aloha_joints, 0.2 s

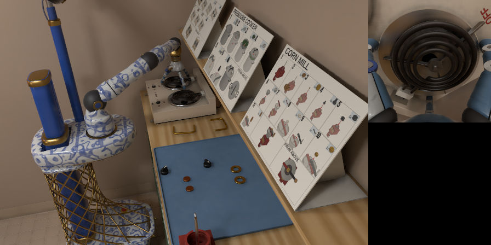R joints -17 66 61 54 -53 83 -40, 526 397 78, 0 0 -100, -21 98 0, 142, tips 0 -101 133, 87 50 135, -88 50 135. Torso joints 550. Base. Camera 264 -1654 1034, 11 85 -52, 98 -18 -8
[-0.299, 1.157, 1.057, 0.945, -0.929, 1.443, -0.696, 1.00, 0.000, -0.101, 0.133, 0.087, 0.050, 0.135, -0.088, 0.050, 0.135, 0.550, 0.000, 0.000, 0.000]

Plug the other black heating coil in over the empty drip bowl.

[-0.296, 1.155, 1.058, 0.952, -0.928, 1.441, -0.699, 1.00, 0.000, -0.098, 0.135, 0.082, 0.047, 0.139, -0.083, 0.049, 0.138, 0.550, 0.000, 0.000, 0.000]
